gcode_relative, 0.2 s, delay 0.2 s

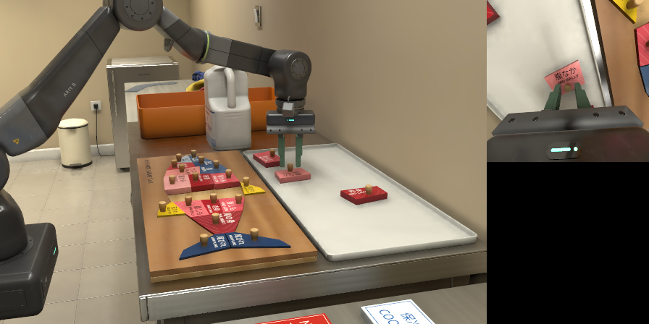R 719 121 43, 0 0 -100, -97 25 0, 27. Base. Camera 372 -1033 417, 19 94 -30, 98 -20 -2

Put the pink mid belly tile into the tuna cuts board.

G91 G1 X-0.3 Y0.0 Z-0.5
